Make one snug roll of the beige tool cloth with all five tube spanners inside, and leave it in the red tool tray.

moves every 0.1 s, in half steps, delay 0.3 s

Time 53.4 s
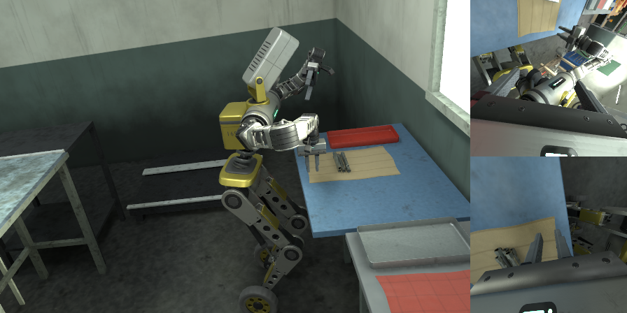C527 R549715609500600500400500506024e520643546 L560664689460559430511427432110e561681778

L484540457543470532500
L484540459545470526500e548480457
L481540462544468522500e542470459
L479540468543466517500e537470460
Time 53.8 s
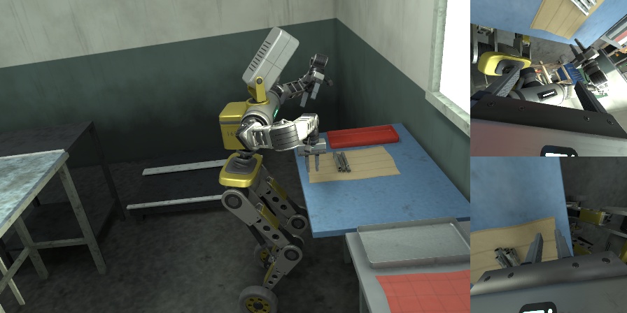C527 R549715609500600500400500506024e520643546 L557673680458569442542458419110e572679769

L482542473543466511500e536466458
L485542478544466507500e534458457
L488540482540464504500e527454460
L488540489537464499500e521454466
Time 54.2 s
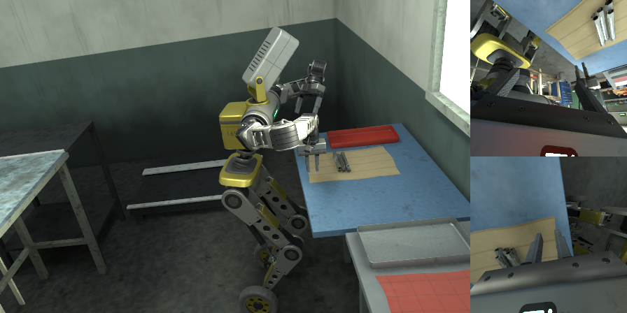C527 R549715609500600500400500506024e520643546 L553682673462582457564490424110e581673760

L491540494536464497500e520458464
L497538497533464494500e515456467
L500536500531466492500e512454470
L503534505527466491500e507456473
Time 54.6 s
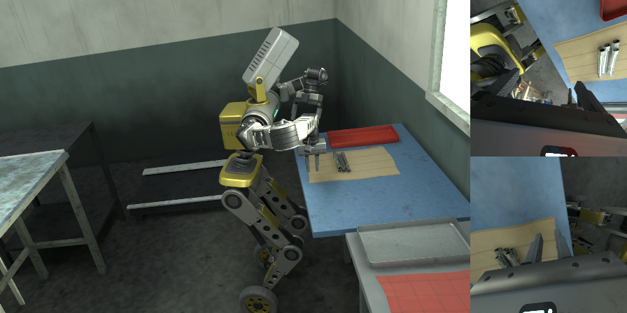C527 R549715609500600500400500506024e520643546 L551690671471591471580507441110e586663752

L506530508524468488500e505460474
L508526508520470487500e502462476
L508524510518472488500e500466477
L510520511516474488500e499468481
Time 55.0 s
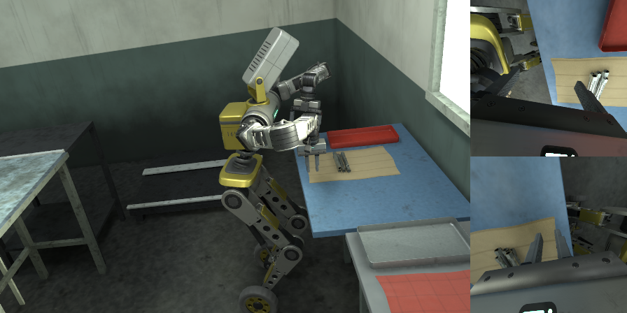C527 R549715609500600500400500506024e520643546 L552697671483597485593511465110e588654746

L510518511513478489500e498470483
L508514508511482490500e499476487
L508510508508486492500e498480491
L506508508506488493500e496486491
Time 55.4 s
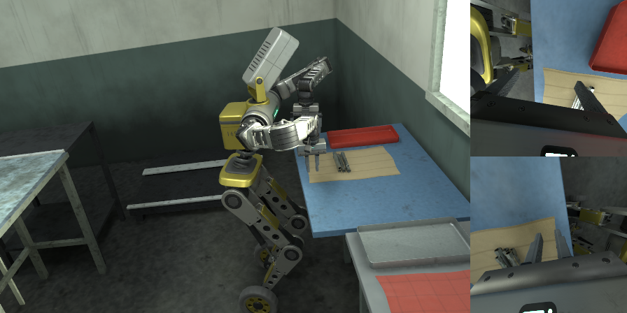C527 R549715609500600500400500506024e520643546 L553702673494600495599505484110e588647742

L505506505503492495500e498490493
L503504503503496497500
hold
hold
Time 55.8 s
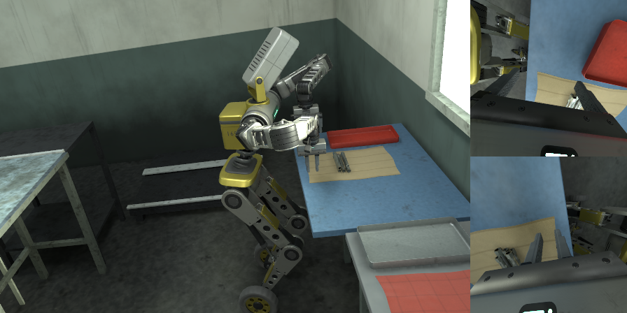C527 R549715609500600500400500506024e520643546 L555704675500600500600500494110e587644740

L495510486500500500460
L492522469500500500460
R501500498 L486536449499500502460
L485546438499500502460
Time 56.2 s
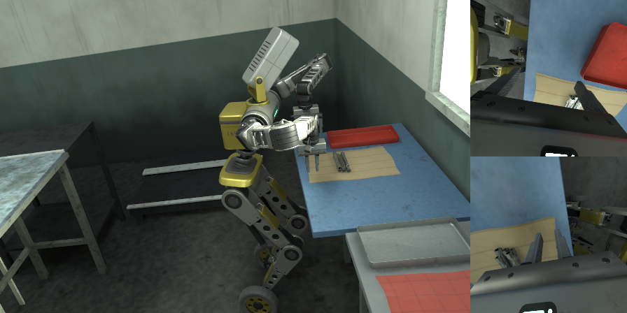C527 R549715609500600500400500506024e520643546 L554706673500600500600500494090e588644738

L485542446500500500460
L489528462498500499488
L494514482
L499504496
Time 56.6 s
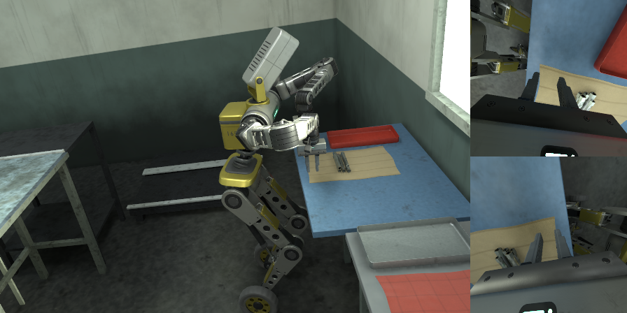C527 R549715609500600500400500506024e520643546 L552713663500600501600500494025e592647722

hold
hold
hold
R500514500 L502514501
R502530501 L504530501
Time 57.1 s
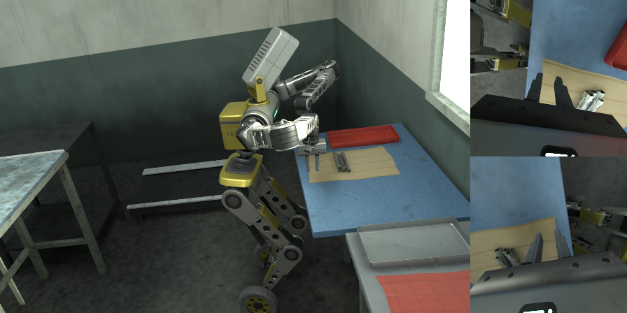C527 R549715609500600500400500506024e520643546 L551715660500600500600500494024e592648719

R502544501 L504544501e503520490
R502550501 L502550501e503520488
R500540500 L502538501e502518492
R502522501 L502522501
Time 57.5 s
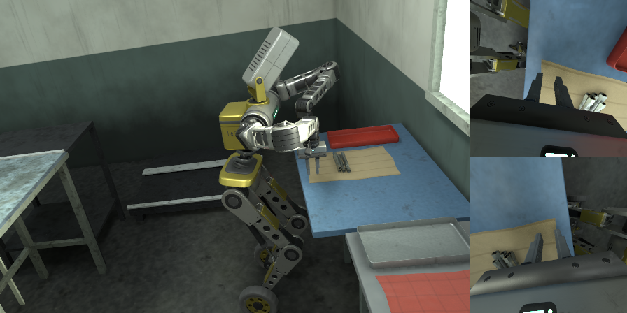C527 R549722609500600500400500506024e522645546 L552722661500600500600500494024e593651718

R502508501 L500510500
hold
L500504500
hold
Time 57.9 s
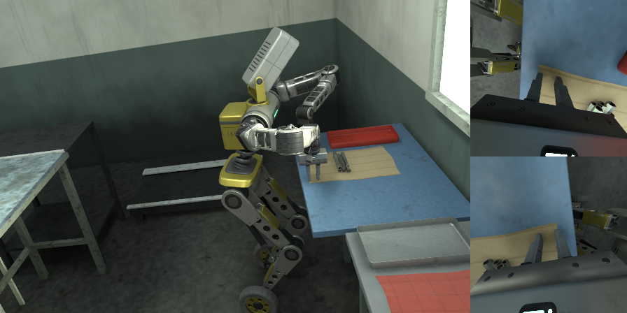C527 R550726609500600500400500506024e524648546 L552726660500600499600500494024e593653717

R500504500501500498490 L500504500500500500490
R500504500501500498490 L500504500500500500490
R500504500500500500493 L500504500500500500490
L500504500502500501493
R501504498500500500497
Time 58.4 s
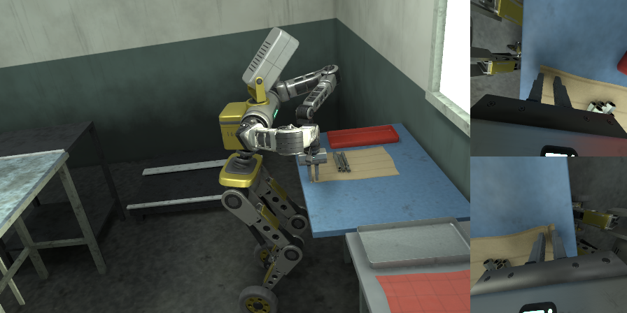C527 R550726609501600500400501505015e524648546 L552726660500600499600500494015e593653717

L502504501500500500497
R500504500500500500505
L500504500500500500505
hold
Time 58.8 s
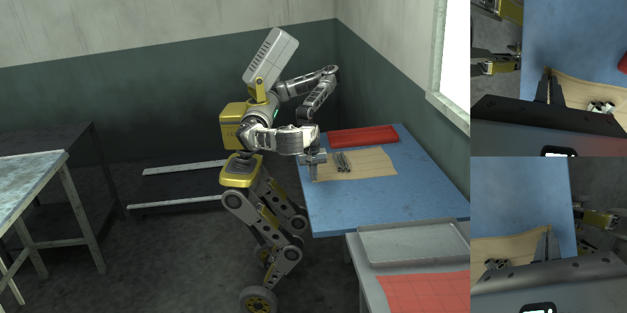C527 R550726609501600500400501505004e524648546 L552726660500600500600500494002e593653717

hold
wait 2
R498504499501500502495 L500504500500500500495
hold
hold
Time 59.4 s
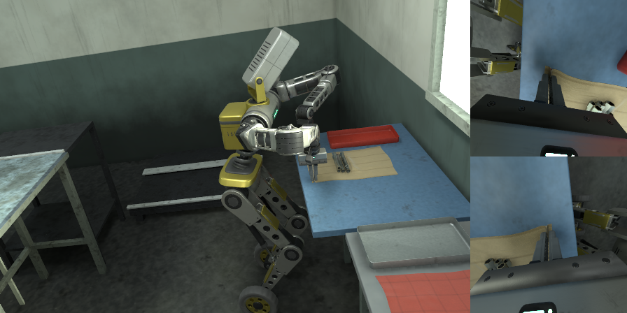C527 R550726609501600500400501505004e524648546 L552726660500600500600500494004e593653717

hold
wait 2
R502494499 L504492501
R509478498 L508478500
R517456498e493474504 L516454500
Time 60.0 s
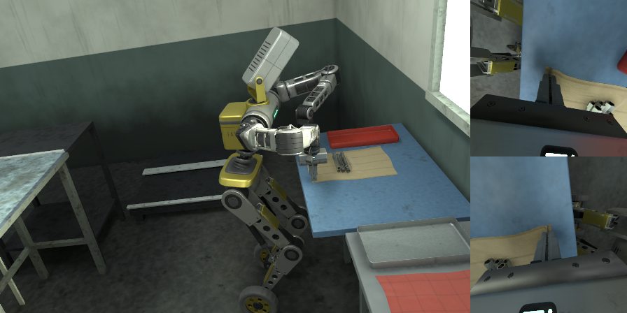C527 R550726609500600500400500505002e524648546 L552726660500600500600500494002e593653717

R523440498 L525438500
R533434498 L533432498
R542434499 L542434499
R550440497 L552440497
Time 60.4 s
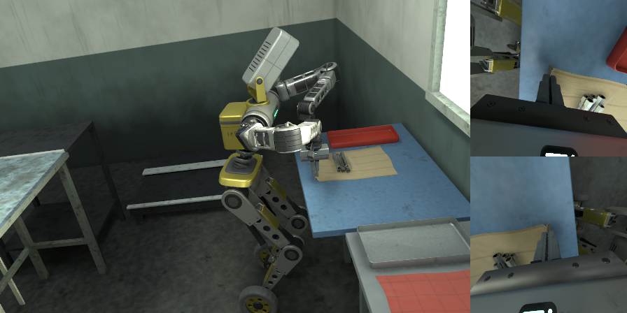C527 R554716609500600500400500506002e522644546 L556716660500600499600500494002e592648721

R559450497 L563450498
R567462495 L571462498
R574474494e531486525 L575474497
R578490495e536492528 L578490495
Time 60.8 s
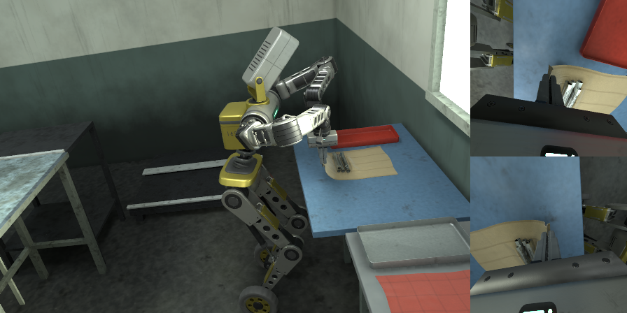C527 R563705608500600501400500505002e524639549 L566704660500600500600500494002e590644728

R578504495e540502527 L580504496
R574522494e541510525 L575522497
R567538495499500498500e541518523 L569538497
R557552496 L559554497
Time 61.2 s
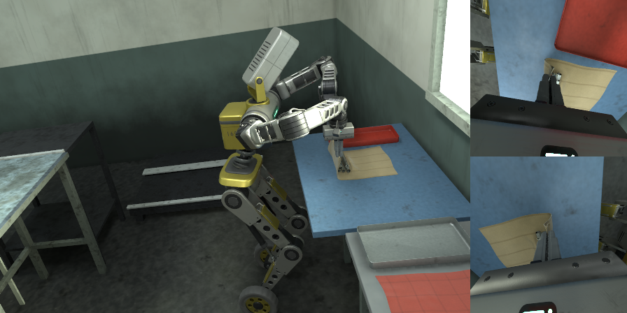C527 R582702607499600501400499505002e531638555 L585702659500600500600500494002e590646731

R544562497 L546564498
R526568496 L527568499
R511564499 L513566499
R501548498 L500550500
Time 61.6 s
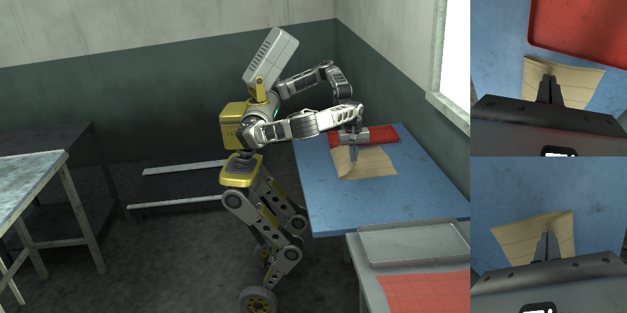C527 R592712607500600500400500505002e540643559 L596712658500600500600500494002e592652730

R494530498 L494532500
R494514498 L496514501
R498504499 L498504499
hold
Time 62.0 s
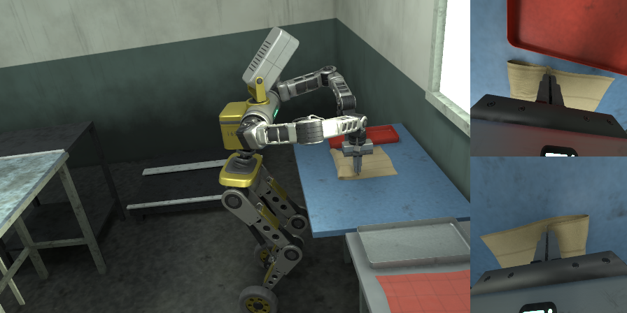C527 R593723607500600500400500505002e542648559 L597723658500600499600500494002e593658730

hold
R500500500500500500522 L500500500502500501522
hold
hold
hold
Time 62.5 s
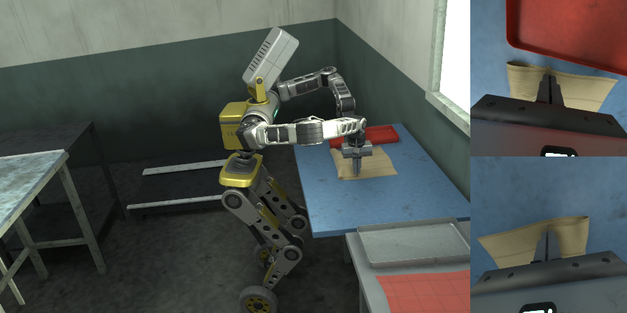C527 R593723607500600500400500505002e542648559 L597723658500600500600500494002e593658729

R500498500 L500498500
R500490500 L500490500
R500480500 L502476501
R502468501 L508462500
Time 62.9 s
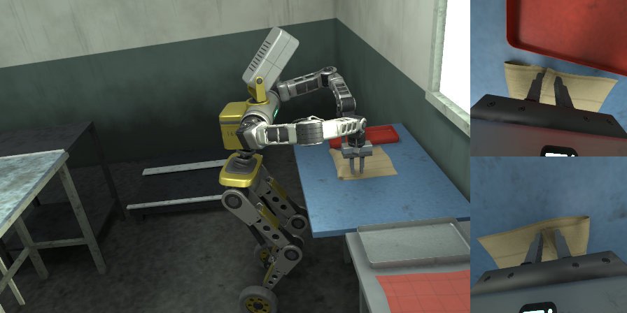C527 R593723606500600500400500505024e542648559 L597723658500600500600500494024e593658729

R508458500 L523456500e496474501
R527462499 L556466498
R552474497e522494526 L588482494
R582492495e540504544 L611500494
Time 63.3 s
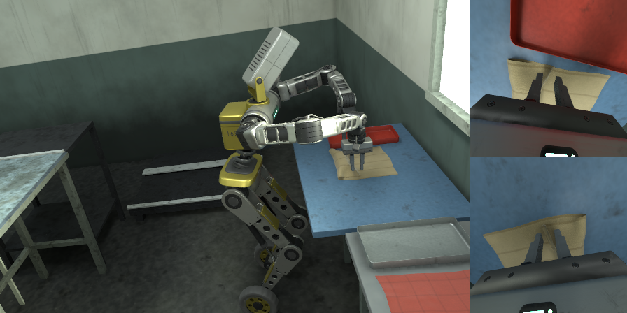C527 R595715606500600500400500505024e541646559 L601715658500600500600500494024e593654729

R601504493 L616510493
R605510494 L594512496
R599510495 L563508498
R575508497 L531504500
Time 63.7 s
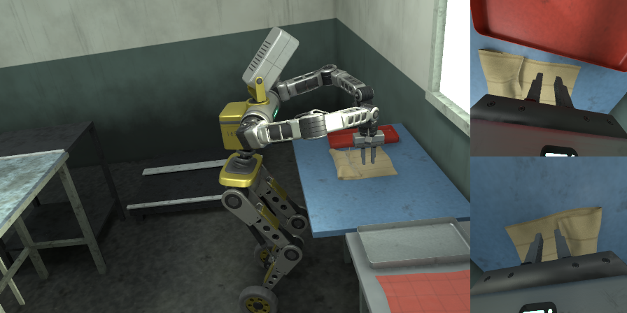C527 R613714605500600500400500506024e549647568 L623714656499600500600501494024e594656723

R550506499
R523504498
hold
hold
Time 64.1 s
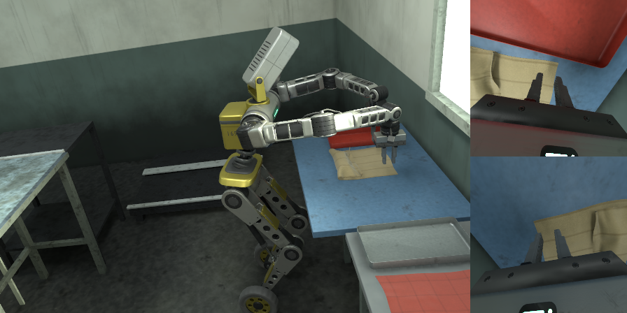C527 R626715605500600500400499505024e558654581 L629715656499600500600501494024e594657719

hold
R502514501 L500514500
R502530501 L498530499
R502546501 L498546499
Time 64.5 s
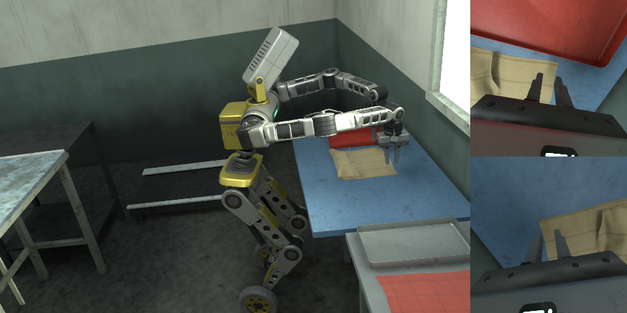C527 R627715604500600500400500505024e559654582 L629715656500600500600500494024e594657719

R501548498 L498550499
R501538498 L499538498
R500522500 L498522499
R500510500 L500510500
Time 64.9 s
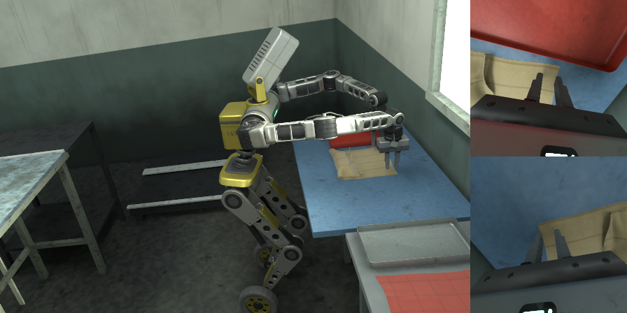C527 R627725604500600500400500505024e559658582 L629725656500600500600500494024e594661719

hold
hold
R500504500500500500490 L500504500500500500490
R500504500500500500490 L500504500500500500490
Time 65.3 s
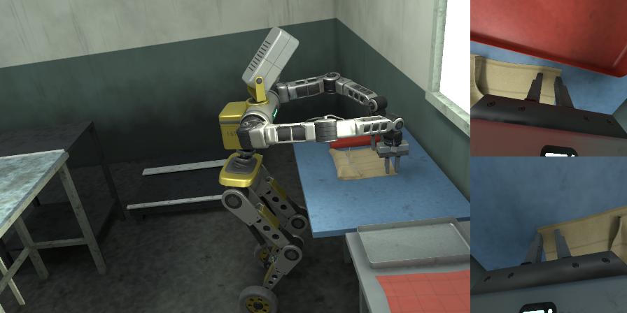C527 R627726604500600500400500505024e560660582 L629726656500600500600500494024e595662719

R500504500500500500493 L499504502499500502493
hold
R500504500499500502497 L499506502500500500497
hold
R500504500500500500505 L499504502502500501505
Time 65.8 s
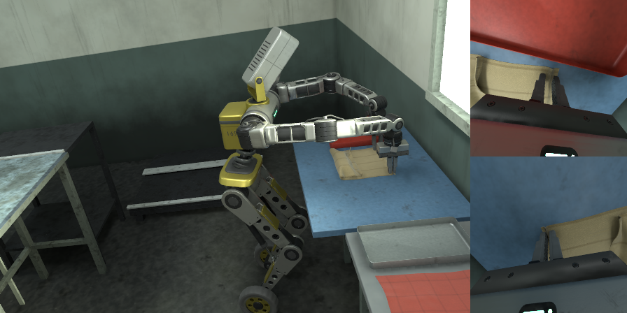C527 R627726604501600500400501505006e559659582 L629726656500600499600500494006e595663719

hold
L502504501
hold
hold
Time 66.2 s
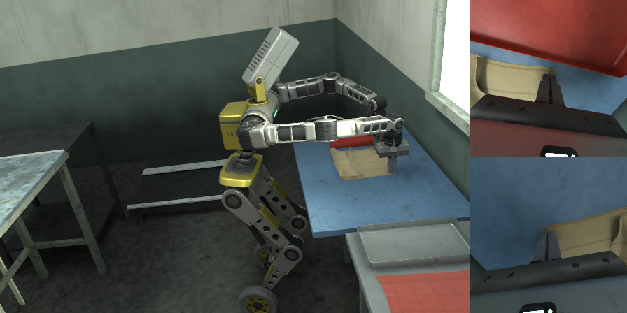C527 R627726604501600500400501506004e560659582 L629726656500600500600500494005e595662719

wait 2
R500504500501500502495 L500504500500498500495
hold
R500504500500500500500
hold
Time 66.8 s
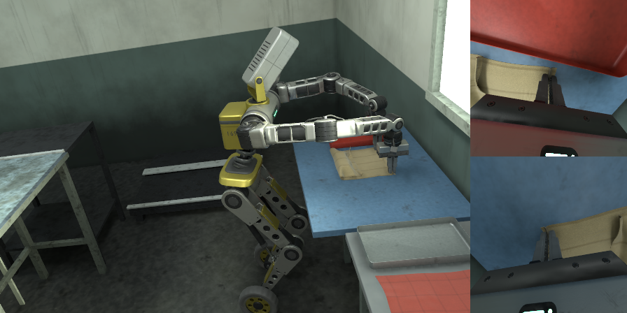C527 R627726604500600500400500505002e560660582 L629726656500600500600500495002e595662719

hold
hold
R496490499 L498490501
R492472500 L493474502
R485442500 L485446502
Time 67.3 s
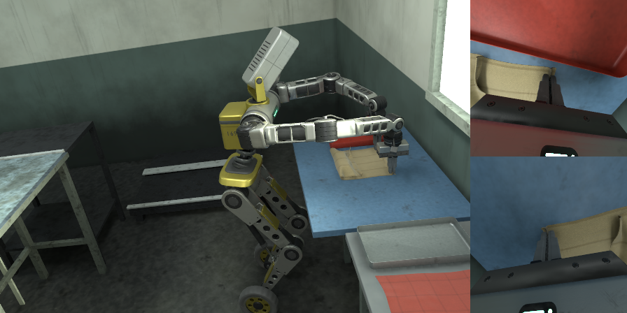C527 R627726604500600500400500505002e560660582 L629726656500600500600500495002e595662719

R475420502 L477424502
R463410501 L467414502
R454412502e467440469 L456416501
R443418504e461442467 L445422504
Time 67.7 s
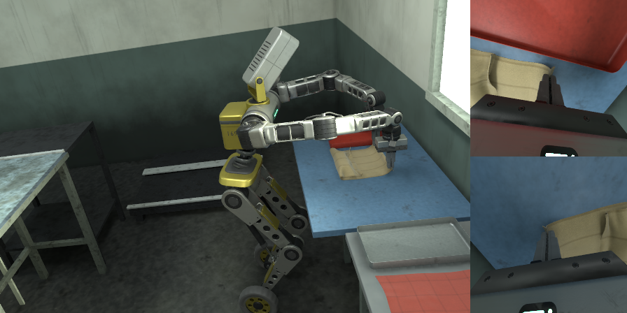C527 R624715605501600500400501505002e557653579 L626716656500600500600500495002e594657721

R431428505e454450461 L435430504e488458522
R420440504e450458456 L427440504e486460521
R414450504 L418450503
R408464505 L412466506
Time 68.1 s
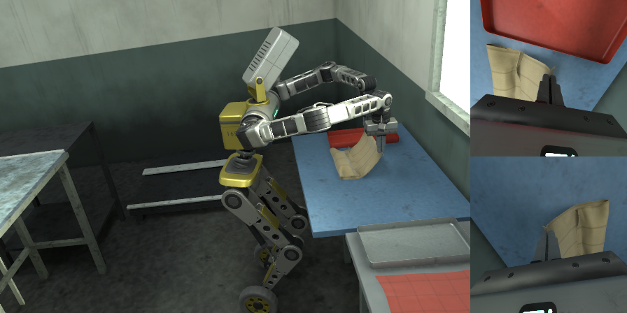C527 R612698605501600500400501505002e548641571 L614699657501600500600499495002e592648726

R403478506 L408478505
R400494505 L406494504
R400510505e447494459 L406508504
R405528506e452500463 L410526505
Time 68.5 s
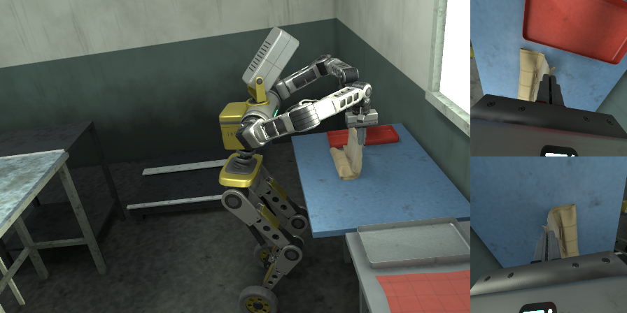C527 R592689606501600500400501505002e536635561 L595691658501600500600499495002e589642730

R412544506e459510467 L414540504
R420558504 L423556503
R431570505 L433566503
R445582504 L448576503
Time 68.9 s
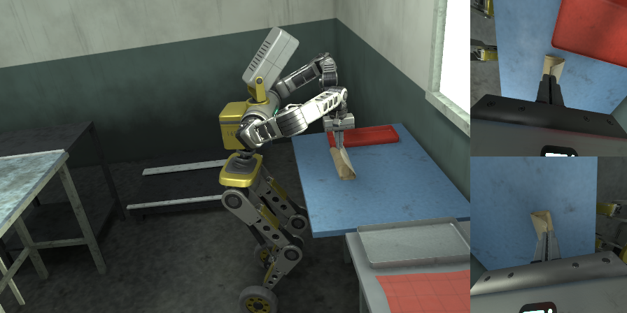C527 R570696608501600500400501505002e526635552 L574697659501600500600499495002e589641730

R460588504 L462584503e512528478
R475588502 L477584500e513534483
R487578501 L490576499e510534484
R498556499 L500554500
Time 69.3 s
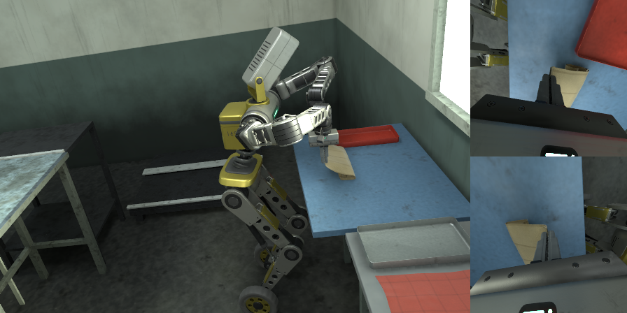C527 R559714608500600500400500506002e523642548 L563714660500600500600500495002e591646726

R502532499 L504532499
R502514501 L504514499
hold
hold
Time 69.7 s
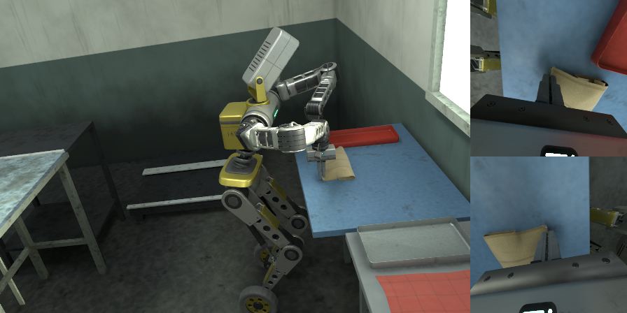C527 R558724608500600500400500505002e526647547 L563724660500600500600500495002e593652723

hold
R501500498500500500528 L500500500500502500528
hold
R500500500
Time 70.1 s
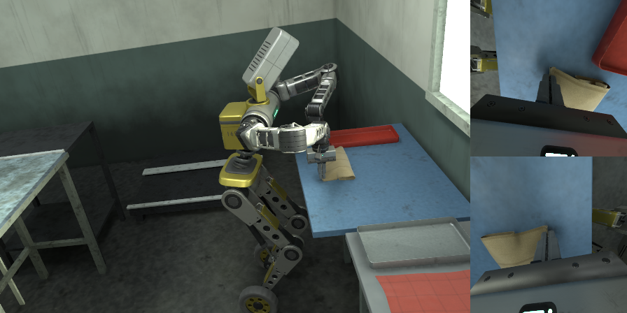C527 R558724609500600500400500506002e526647548 L563724660500600500600500495002e593653723

hold
R500496500 L500496500
R500488500 L500488500
R502476501e493482502 L502476501
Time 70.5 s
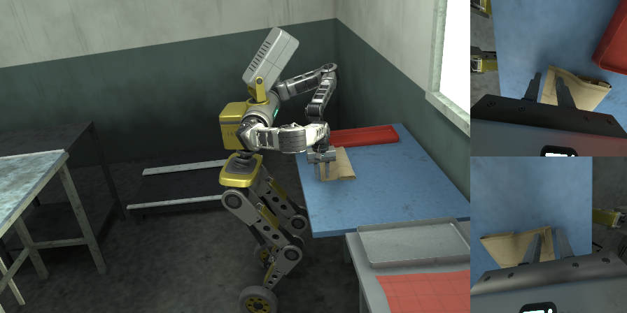C527 R558724608500600500400500506030e526647547 L563724660500600500600500494030e593653723

R504462501 L504462501
R516454500 L515456500
R540456496 L535458499
R567468495 L559466497
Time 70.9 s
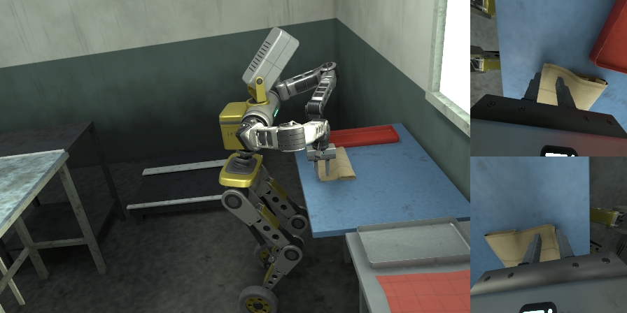C527 R559719609500600500400500506030e525644548 L564719660500600500600500494030e592650725

R588480496 L580478496
R590488497e542494530 L584488495
R569492495 L565494496
R542496497 L540496498
